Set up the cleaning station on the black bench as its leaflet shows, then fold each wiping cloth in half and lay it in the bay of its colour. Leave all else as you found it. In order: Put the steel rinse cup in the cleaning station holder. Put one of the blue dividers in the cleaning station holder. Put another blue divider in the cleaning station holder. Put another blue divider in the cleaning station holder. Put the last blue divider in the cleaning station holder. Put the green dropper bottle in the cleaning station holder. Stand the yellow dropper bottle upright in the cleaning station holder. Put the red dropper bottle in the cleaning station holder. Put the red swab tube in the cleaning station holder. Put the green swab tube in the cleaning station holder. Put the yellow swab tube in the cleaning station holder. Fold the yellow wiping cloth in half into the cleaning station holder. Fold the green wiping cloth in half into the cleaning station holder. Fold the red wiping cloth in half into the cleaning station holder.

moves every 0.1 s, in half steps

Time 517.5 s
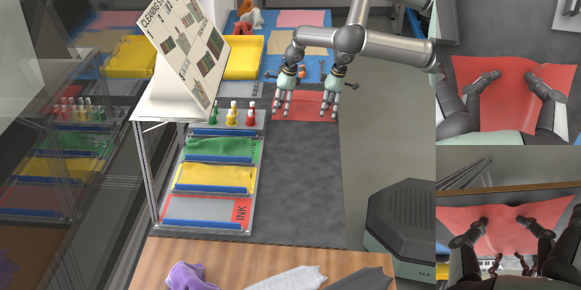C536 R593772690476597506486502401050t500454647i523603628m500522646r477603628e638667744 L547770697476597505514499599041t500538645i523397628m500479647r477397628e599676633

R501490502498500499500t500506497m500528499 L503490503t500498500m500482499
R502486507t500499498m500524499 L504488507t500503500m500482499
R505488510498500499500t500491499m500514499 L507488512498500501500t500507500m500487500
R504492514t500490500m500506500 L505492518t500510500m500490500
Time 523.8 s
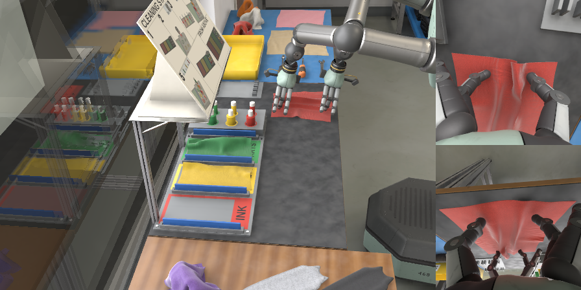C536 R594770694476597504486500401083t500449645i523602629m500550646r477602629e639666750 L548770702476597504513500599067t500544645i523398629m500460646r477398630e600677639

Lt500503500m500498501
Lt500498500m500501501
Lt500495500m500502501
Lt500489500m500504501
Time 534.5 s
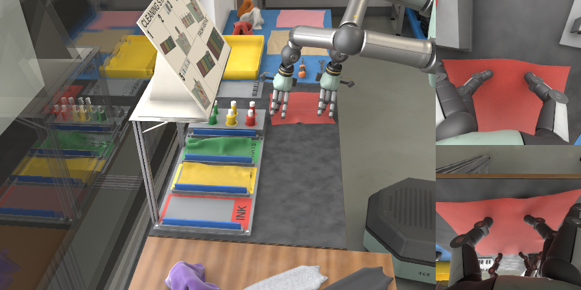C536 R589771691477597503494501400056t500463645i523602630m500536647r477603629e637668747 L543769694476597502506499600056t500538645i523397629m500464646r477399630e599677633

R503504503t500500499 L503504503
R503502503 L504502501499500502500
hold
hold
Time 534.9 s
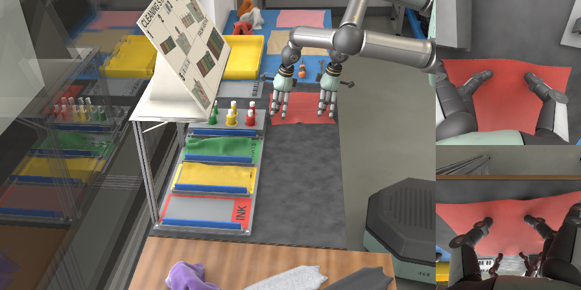C536 R589772691477597503494501400056t500463645i523602630m500536647r477603629e637669747 L543770694475597502506500600056t500538645i523397629m500464646r477399630e599677634

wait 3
Lt500499501
R502498499
hold
Lt500499500
hold
hold
R503498505 L502500499
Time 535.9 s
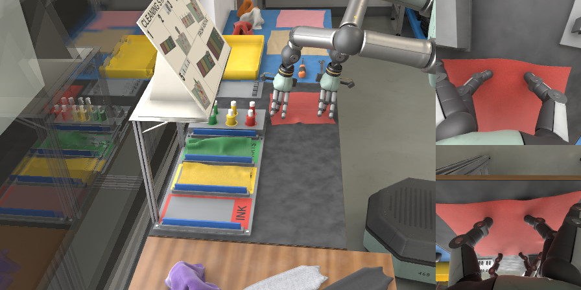C536 R589772691477597503494501400056t500463645i523602630m500536646r477603629e637669747 L543770694475597502506500600055t500538645i523397629m500464646r477399630e599677634

R501498509
R501498509
hold
hold
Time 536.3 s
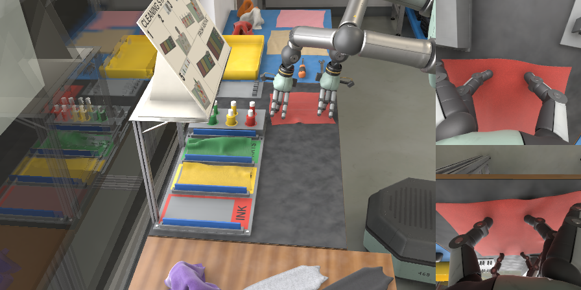C536 R589772692477597502494501400056t500463645i523602630m500536646r477603629e637669748 L543770694475597502506500600056t500538645i523397629m500464646r477399630e599677634

hold
R502502499
R502504501 L502504501t500498499
R502506501 L502506501
R502508501
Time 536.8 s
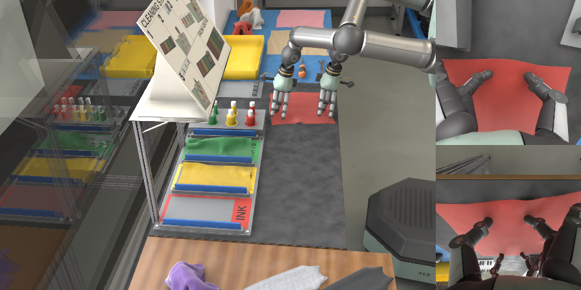C536 R589772692476597502494501400055t500463645i523602630m500536646r477603629e637669748 L543770694475597502506500600056t500538645i523397629m500464646r477399630e599678634

R502508501500500500500 L502506499
Rt500500501m500501501 L502508499m500500501
Lt500498500
hold
hold
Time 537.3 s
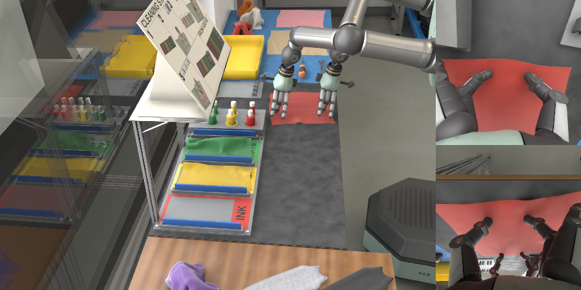C536 R589772692476597502494501400055t500462645i523602630m500535646r477603629e637669748 L543770694475597501506500600056t500538644i523397629m500464646r477399630e599678634

Lt500498501
Rm500502501 Lm500499501
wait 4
R502510501502500499500
hold
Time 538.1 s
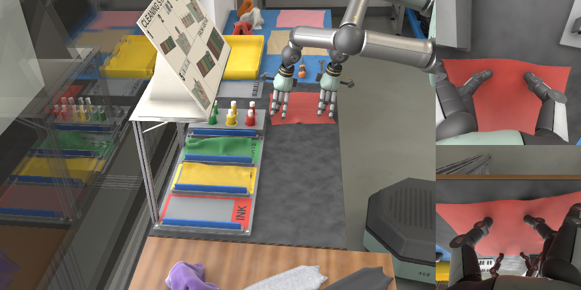C536 R589772692476597503494502400055t500462645i523602630m500535646r477603629e637669747 L543770694475597502506500600055t500537645i523397629m500464647r477399630e599678634

R501510502500500500500m500503502
Lt500499500
hold
Rt500502500m500499501 Lt500497500m500502500
Rt500505500m500495500 Lt500495500m500505500
hold
Rm500495500 L501510498
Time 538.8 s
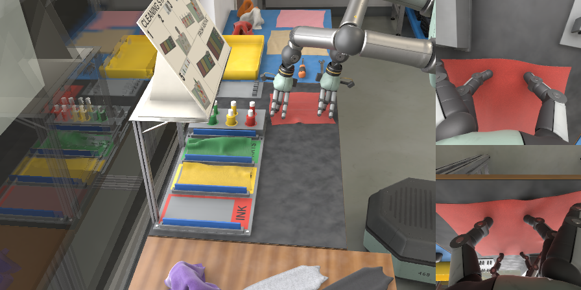C536 R589772692476597502494501400055t500463645i523602630m500535647r477603629e637669748 L543770694475597502506500600055t500537645i523397629m500464647r477399630e599678634

hold
Rt500506500
R501512502m500499500 Lt500498500m500502500r500499499
L501512498t500489498i500503503m500516497r500501500
Rm500499500 Lt500479495i500506505m500531491r500503503
Rt500506499m500499500 Lt500471491i500506505m500539485r500506504
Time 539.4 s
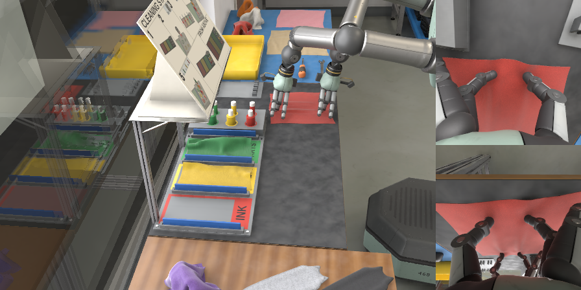C536 R589772692476597503494501400054t500465645i523602630m500536646r477603629e637669748 L543770695475597503506499600037t500533644i523399631m500478644r477402633e599678634

Rm500499500 Lt500471491i500506505m500529488r500506505
R502512499m500500501 L502508494t500476492i500506505m500518493r500506505
Rm500500501 Lt500483495i500506505m500510498r500507504
R502512499 Lt500484495i500507505m500511497r500504503
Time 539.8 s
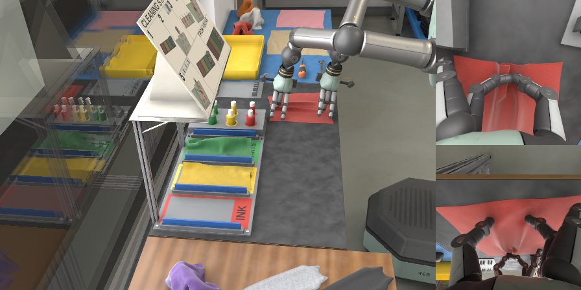C536 R589772692476597503494501400054t500465645i523602630m500537646r477603629e637669748 L543771695475597502506499600000t500513640i523406637m500501636r477408638e599678634

Lt500483494i500504503m500513495r500505503
Rt500505500 Lt500481493m500516493r500507504
Rt500501500 Lt500479492i500501501m500517492r500504502
Rt500510498i500499500m500485498r500497502 Lt500479491m500518491r500505503
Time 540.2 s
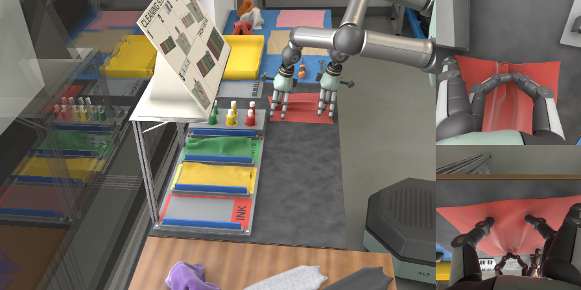C536 R589772692476597503494501400054t500465645i523602630m500537646r477603629e637669748 L543770695475597502506500600000t500511643i523410640m500500639r477413641e599678634

Rt500520495i500497503m500471493r500494505 Lt500479489m500520489r500506503
Rt500528491i500494505m500460486r500494505 L499512496t500479489m500521488
R502512494t500529491i500494505m500469488r500494505
Rt500525492i500493505m500481492r500494505 Lm500522487r500506503
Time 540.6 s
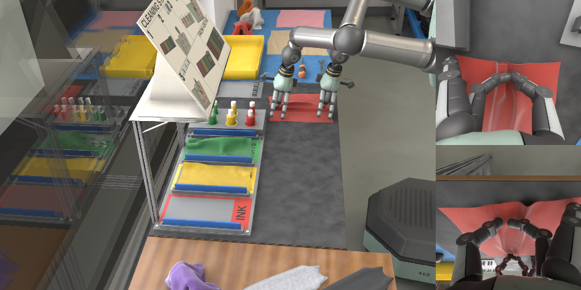C536 R589773692476597504494502400000t500486639i523596635m500501635r477596634e637670747 L543770695475597502506500600000t500510643i523411640m500499640r477414641e599678634

Rt500517495m500490498r500493505
Rt500516495i500495503m500489497r500493504 Lr500506503
Rt500516494m500487495r500493504
Rt500518493m500485493r500493504 Lr500507503
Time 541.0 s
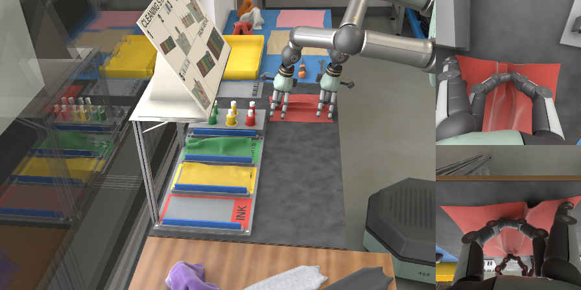C536 R589773692476597503494501400000t500490641i523590639m500501638r477588640e637670748 L543770695475597502506500600000t500510643i523411640m500499640r477415642e599678635

R500500500t500519492i500499501m500484492r500493504 L500500500
Rt500520491m500483492r500494503
Rm500481490r500495502
Rt500520490m500480489
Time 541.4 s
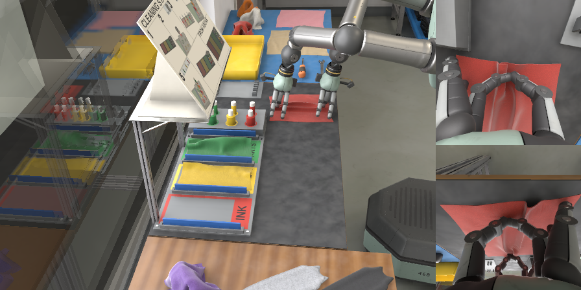C536 R589772692476597503494501400000t500492643i523589640m500503640r477579644e637670748 L543770694476597501506500600000t500510644i523411640m500500640r477417642e599678635

Rr500497501
R500500500t500517491m500483491 L500498500t500481490m500518490
R501494498t500514494m500487495 L500492500502500501500t500485493m500513494
R502486499t500496502i500503498m500511506r500506497 L500484500t500488494m500510496r500505503
R502480499498500501500t500499502i500514489m500507506r500525484 L502478499t500493498i500501500m500502501r500504502
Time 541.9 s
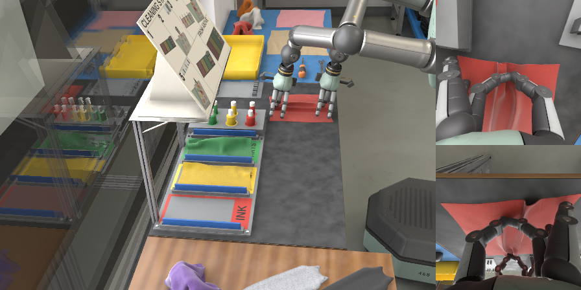C536 R589771692476597503494501400000t500491644i523590640m500505642r477579644e637669748 L543769694476597502506500600000t500511644i523411640m500499641r477421644e599677634

R502478499t500502501m500504504 L504476499t500496499i500501500m500498502r500502501
R502478499t500504501m500499502 L502478499t500495498i500501500m500500501r500499500
R502482499t500505500m500496500 L502484499t500499500i500485488m500494504r500475484
R502490501t500505500m500495500 Lt500496501m500498504
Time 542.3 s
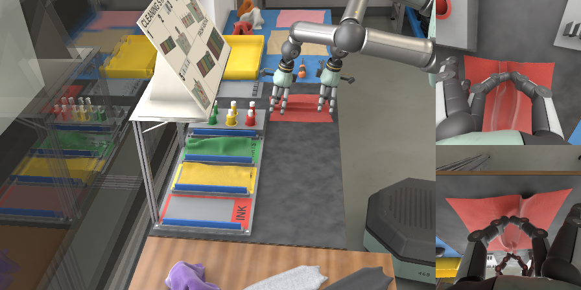C536 R589767691476597502494500400000t500493645i523602630m500509647r477602630e638667749 L543765694475597502506500600000t500511645i523410638m500496644r477416642e600675633

Rt500505500m500494500
Rm500494499 Lt500495500i500495496m500502501
Rt500502498 Lt500496498i500499499m500506498r500498499
Rt500500498m500497498 Lt500494497i500501501m500510496r500502502
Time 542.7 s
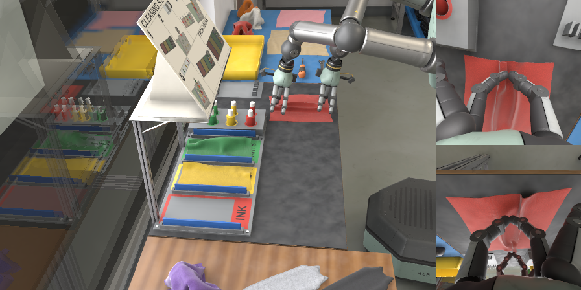C536 R589767691476597502494500400000t500494646i523603629m500508648r477602629e638666749 L543764694475597502506500600000t500508645i523398629m500494647r477398629e600674633

Rt500493499m500504499 Lt500502499m500501498r500502502
R502498501t500480501m500518500 Lt500518500i500499500m500483500r500501500
Rt500473500m500528499 Lt500529500m500470500r500498498
Rt500473499m500525499 Lt500528500m500471500
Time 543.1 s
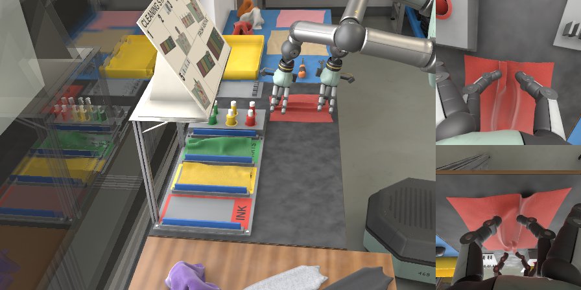C536 R589766691476597502494500400035t500474646i523603629m500527647r477602629e638666749 L543764694475597502506500600033t500526646i523397629m500475647r477399630e600674633

hold
Lt500509499
hold
hold
Lm500499500
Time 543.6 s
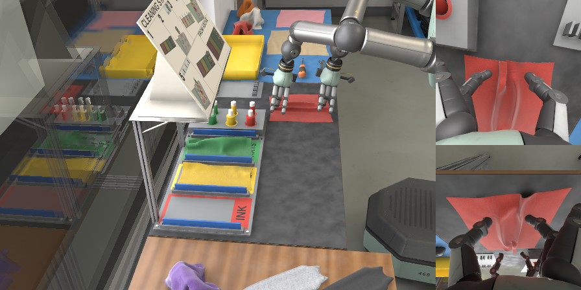C536 R589766691476597502494500400060t500461645i523603629m500538647r477602629e638666749 L543765694475597502506500600059t500539645i523397629m500462646r477398629e600674633

hold
hold
R501500496502500501500t500497500m500503500 L505498497502500501500t500503500m500497500
R499500491504502501500t500493500m500507500 L506498495504502499500t500507500m500493500
R496502486504504499500t500490500m500510500 L506500494504504499500t500510500m500491500
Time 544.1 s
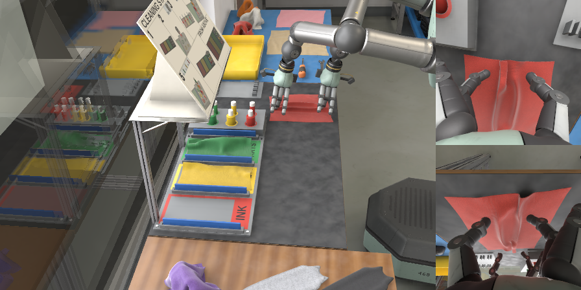C536 R588767690476597504493502400068t500457645i523603629m500542647r477602629e638667747 L543765693476597504507498600067t500543645i523397629m500458646r477398629e600674631

R495502484506504500500t500490500m500509500 L509502492506504500500t500510500m500491500
R494504486506504500500m500506500 L510502495506504500500
R495506488506504500500 L508504494507504498500m500496500
R499510491506506500500 L508510494507506498500
